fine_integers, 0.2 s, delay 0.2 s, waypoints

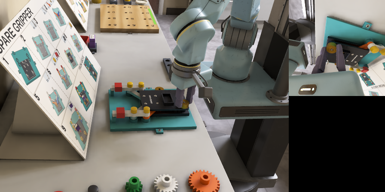R 382 414 902, 0 1 -100, 88 48 0, 25. Camera 583 1030 1337, -14 -82 -55, -99 12 7
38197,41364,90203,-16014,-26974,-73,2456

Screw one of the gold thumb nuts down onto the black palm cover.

38099,40314,89996,-25944,-17531,-45,1494
